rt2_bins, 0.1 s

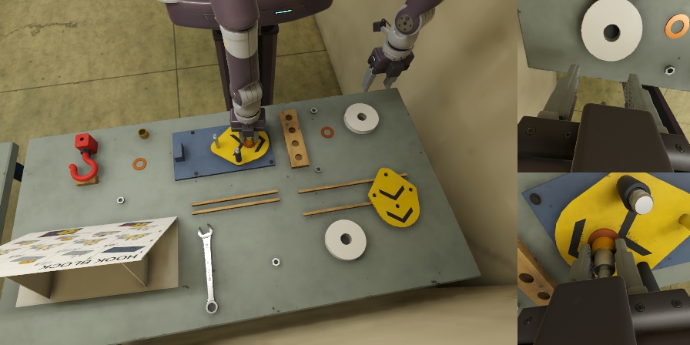R 339 -51 53, -1 0 -100, -13 -99 0, 29. L 275 341 148, 0 0 -100, 0 -100 0, 56. Base. Camera 788 -87 816, -39 6 -92, 15 99 0

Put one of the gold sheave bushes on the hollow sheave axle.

0 128 128 127 128 128 128 255 128 128 128 128 128 128 102 128 128 128
